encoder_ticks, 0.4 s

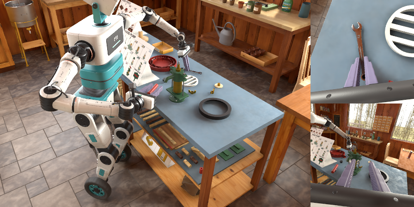R joints 66 81 -77 99 -10 62 -97, 443 -219 338, 16 98 -14, 99 -16 0, 40. L joints 77 79 -111 73 -75 43 -22, 440 586 15, 26 -4 -96, -17 -99 0, 12. Torso joints 384. Base. Camera 785 -1251 1037, -26 77 -59, 95 31 -1
2801,2968,1177,3174,1940,2750,950,40,2921,2949,790,2880,1193,2532,1795,12,384,0,0,2048

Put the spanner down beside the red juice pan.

2801,2968,1177,3174,1940,2750,950,40,2921,2949,790,2880,1194,2531,1794,23,384,0,0,2048
